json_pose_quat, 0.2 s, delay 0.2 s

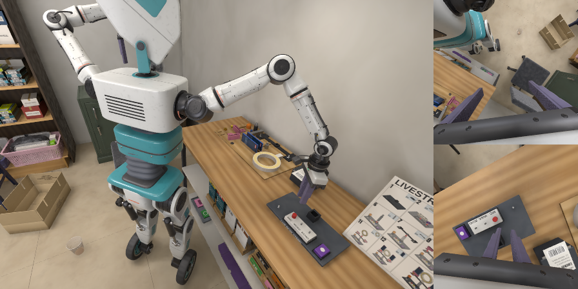R 84 -697 113, -1 0 -100, 96 26 0, 27. L 339 282 471, 0 0 -100, 0 100 0, 128. Base. Camera -561 -524 720, 79 26 -56, 36 -93 6
{"right": {"position": [0.084, -0.697, 0.113], "rotation": [0.003, -0.607, -0.794, 0.001], "gripper": 0.027}, "left": {"position": [0.339, 0.282, 0.471], "rotation": [0.000, 0.000, 1.000, 0.000], "gripper": 0.128}, "base": [0.000, 0.000, 0.000]}

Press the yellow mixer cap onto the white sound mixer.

{"right": {"position": [0.104, -0.702, 0.119], "rotation": [0.002, -0.526, -0.850, -0.002], "gripper": 0.030}, "left": {"position": [0.339, 0.282, 0.472]}}
